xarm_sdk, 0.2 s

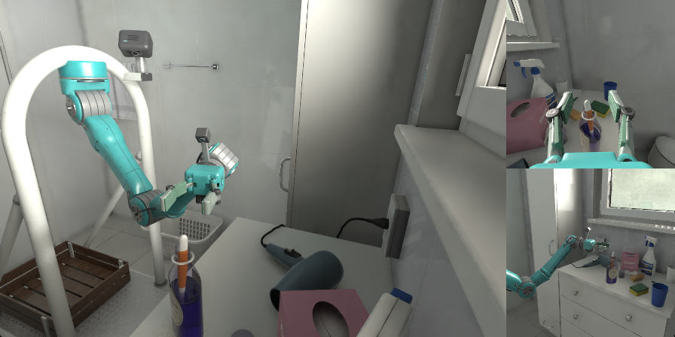R 989 -385 340, 26 -97 0, -97 -26 0, 60. Camera 1248 -733 554, -35 88 -33, 93 38 2
arm.set_servo_cartesian([989.3, -384.5, 340.2, 108.2, -89.8, -3.2])
arm.set_gripper_position(527)

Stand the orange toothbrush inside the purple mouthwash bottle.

arm.set_servo_cartesian([972.1, -362.4, 353.8, 90.8, -89.8, 14.1])
